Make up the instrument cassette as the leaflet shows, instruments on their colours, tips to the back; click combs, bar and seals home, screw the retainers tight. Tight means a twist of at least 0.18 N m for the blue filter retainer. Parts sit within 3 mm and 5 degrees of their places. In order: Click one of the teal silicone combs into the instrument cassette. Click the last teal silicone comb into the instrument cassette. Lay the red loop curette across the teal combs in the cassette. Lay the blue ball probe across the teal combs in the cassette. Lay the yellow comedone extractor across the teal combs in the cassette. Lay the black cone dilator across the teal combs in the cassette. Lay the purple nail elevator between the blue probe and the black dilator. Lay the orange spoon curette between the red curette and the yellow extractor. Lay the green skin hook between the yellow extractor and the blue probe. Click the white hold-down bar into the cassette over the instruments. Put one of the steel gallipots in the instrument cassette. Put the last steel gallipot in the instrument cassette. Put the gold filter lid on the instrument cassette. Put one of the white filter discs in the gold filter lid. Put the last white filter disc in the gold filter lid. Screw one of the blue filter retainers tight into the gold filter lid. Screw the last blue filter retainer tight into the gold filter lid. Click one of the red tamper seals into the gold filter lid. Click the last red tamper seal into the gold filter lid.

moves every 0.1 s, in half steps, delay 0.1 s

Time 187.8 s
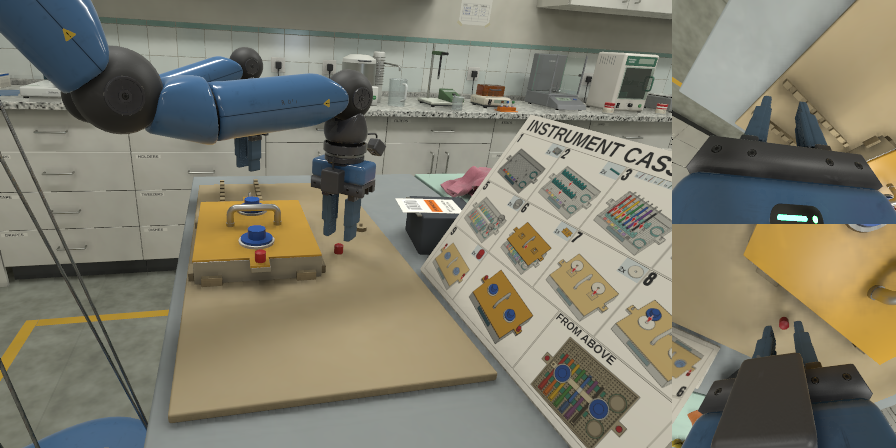C522 R506578425500600501413500549029e438517382 L450574511500600500575500434036e384531468

R500530498
R500528500
R500518500
hold
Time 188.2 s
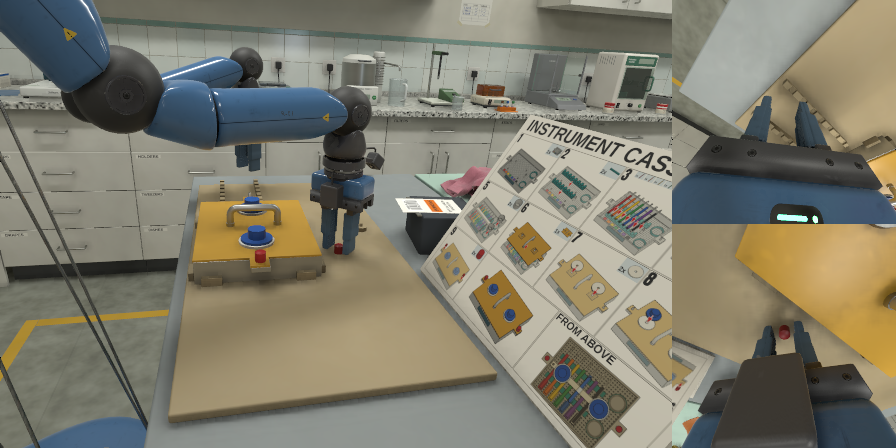C522 R505584425500600500413500549029e438516382 L450574511500600500575500434036e384531469

hold
R500498500500500500471
hold
hold
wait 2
